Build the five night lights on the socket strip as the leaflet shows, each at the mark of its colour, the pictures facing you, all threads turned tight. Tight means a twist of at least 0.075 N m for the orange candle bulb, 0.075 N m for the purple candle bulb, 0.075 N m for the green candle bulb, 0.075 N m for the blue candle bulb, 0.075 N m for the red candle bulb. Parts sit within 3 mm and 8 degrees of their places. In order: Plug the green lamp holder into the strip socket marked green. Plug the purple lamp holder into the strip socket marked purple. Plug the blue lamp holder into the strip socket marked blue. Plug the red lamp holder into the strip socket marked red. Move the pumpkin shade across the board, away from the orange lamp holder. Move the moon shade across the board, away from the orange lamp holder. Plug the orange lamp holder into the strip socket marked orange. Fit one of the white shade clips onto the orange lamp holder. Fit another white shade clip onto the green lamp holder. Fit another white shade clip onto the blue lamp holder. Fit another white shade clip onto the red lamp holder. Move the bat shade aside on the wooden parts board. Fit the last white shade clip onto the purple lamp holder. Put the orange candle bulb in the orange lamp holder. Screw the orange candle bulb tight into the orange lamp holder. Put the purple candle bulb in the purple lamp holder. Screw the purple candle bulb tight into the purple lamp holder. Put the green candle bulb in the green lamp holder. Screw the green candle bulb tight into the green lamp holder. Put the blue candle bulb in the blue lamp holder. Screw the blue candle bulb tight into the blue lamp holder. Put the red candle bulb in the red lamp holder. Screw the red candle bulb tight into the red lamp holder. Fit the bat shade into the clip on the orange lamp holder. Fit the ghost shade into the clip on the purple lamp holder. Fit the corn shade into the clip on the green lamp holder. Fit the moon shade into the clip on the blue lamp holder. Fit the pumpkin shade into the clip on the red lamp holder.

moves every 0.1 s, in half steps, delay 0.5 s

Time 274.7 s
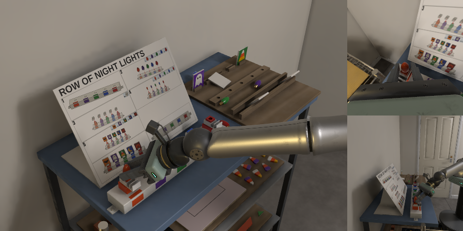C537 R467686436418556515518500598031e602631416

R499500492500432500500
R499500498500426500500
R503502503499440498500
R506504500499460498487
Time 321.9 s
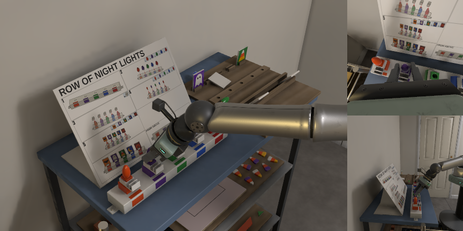C537 R482686451441577523537500593030e604626416

R502498499500414500500
R502502499498424501500
R503502503497446499500
R505504502499466498487
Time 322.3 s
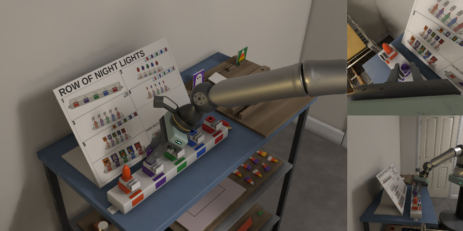C537 R482686450437577492488500599030e602611436

R504502500
R503502501500496500500
hold
R501502502
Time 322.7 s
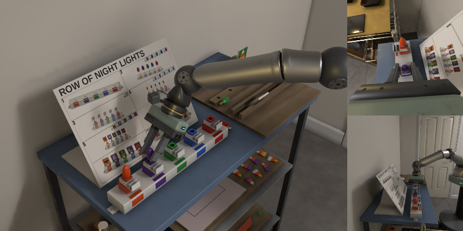C537 R482685449456577453426500568030e595622457

R501502502499500498496
hold
hold
R500502500502510499500
